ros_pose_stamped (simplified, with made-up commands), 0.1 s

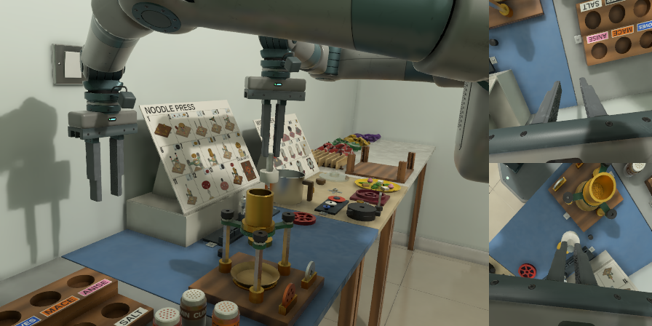R 505 -31 274, 0 0 -100, 79 62 0, 15. L 753 228 194, 0 0 -100, 12 99 0, 38. Base. Camera 151 808 449, 44 -87 -22, -89 -46 5
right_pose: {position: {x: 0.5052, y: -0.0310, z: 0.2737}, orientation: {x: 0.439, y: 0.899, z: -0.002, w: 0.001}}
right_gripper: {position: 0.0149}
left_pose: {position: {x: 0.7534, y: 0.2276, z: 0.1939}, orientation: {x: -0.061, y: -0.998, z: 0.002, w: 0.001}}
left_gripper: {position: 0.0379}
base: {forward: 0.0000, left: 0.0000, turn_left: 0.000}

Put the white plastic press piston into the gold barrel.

right_pose: {position: {x: 0.4875, y: 0.0295, z: 0.3028}, orientation: {x: 0.438, y: 0.899, z: 0.000, w: 0.001}}
right_gripper: {position: 0.0004}
left_pose: {position: {x: 0.7533, y: 0.2277, z: 0.1939}, orientation: {x: -0.061, y: -0.998, z: 0.002, w: 0.001}}
base: {forward: -0.0001, left: 0.0001, turn_left: 0.000}
